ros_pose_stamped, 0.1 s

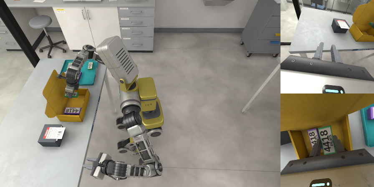R 447 -75 119, 33 -6 -94, -18 -98 0, 39. L 305 418 138, 82 -38 -42, -42 -91 -1, 26. Base. Camera 53 729 1049, -7 -62 -78, -99 13 -2
right_pose: {position: {x: 0.4466, y: -0.0745, z: 0.1193}, orientation: {x: 0.981, y: -0.091, z: 0.172, w: 0.016}}
right_gripper: {position: 0.0391}
left_pose: {position: {x: 0.3052, y: 0.4181, z: 0.1383}, orientation: {x: 0.822, y: -0.184, z: 0.526, w: 0.114}}
left_gripper: {position: 0.0256}
base: {forward: 0.0000, left: 0.0000, turn_left: 0.000}

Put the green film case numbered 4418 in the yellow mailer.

right_pose: {position: {x: 0.4466, y: -0.0745, z: 0.1153}, orientation: {x: 0.981, y: -0.090, z: 0.172, w: 0.016}}
right_gripper: {position: 0.0343}
left_pose: {position: {x: 0.3053, y: 0.4181, z: 0.1382}, orientation: {x: 0.822, y: -0.183, z: 0.526, w: 0.114}}
base: {forward: -0.0001, left: 0.0000, turn_left: 0.000}
